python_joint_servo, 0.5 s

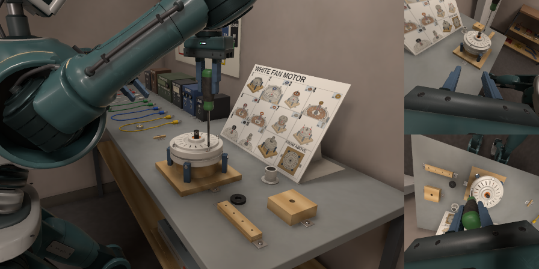R joints 129 28 -105 99 -56 90 37, 409 -85 272, 0 0 -100, -49 87 0, 29. L joints 93 104 -90 137 -50 48 -48, 325 230 193, 33 -77 -55, -92 -40 1, 48. Torso joints 323. Base. Camera 50 -731 436, 44 82 -36, 88 -47 0
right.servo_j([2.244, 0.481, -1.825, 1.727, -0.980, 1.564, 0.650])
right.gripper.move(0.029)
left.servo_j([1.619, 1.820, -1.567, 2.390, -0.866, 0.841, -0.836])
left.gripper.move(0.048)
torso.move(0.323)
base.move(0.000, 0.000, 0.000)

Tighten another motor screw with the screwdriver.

right.servo_j([2.093, 0.500, -1.639, 1.717, -1.093, 1.682, -0.473])
right.gripper.move(0.001)
left.servo_j([1.620, 1.821, -1.566, 2.390, -0.866, 0.842, -0.835])
